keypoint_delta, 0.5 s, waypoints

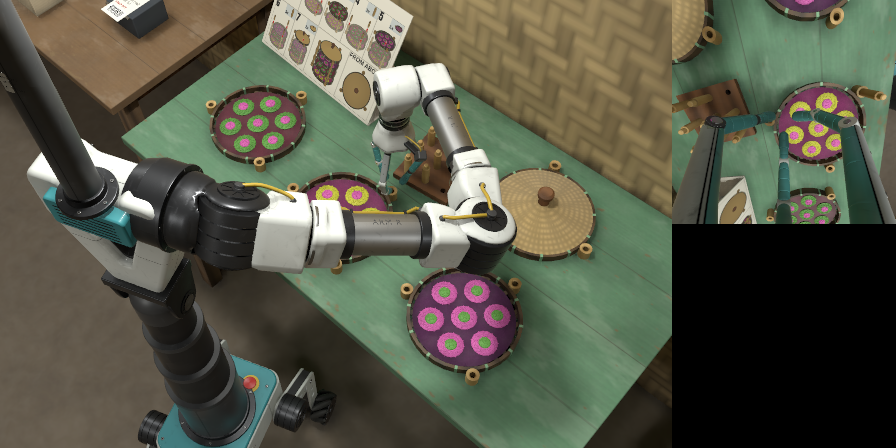R 56 1354 972, 0 100 -1, -99 0 -13, 29, tips 0 -21 199, 18 10 199, -18 10 199. Base. Camera 1494, -4 84 54, 100 5 0

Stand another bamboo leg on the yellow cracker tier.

R583539588506500502497501501t500501500i500500500m500500500
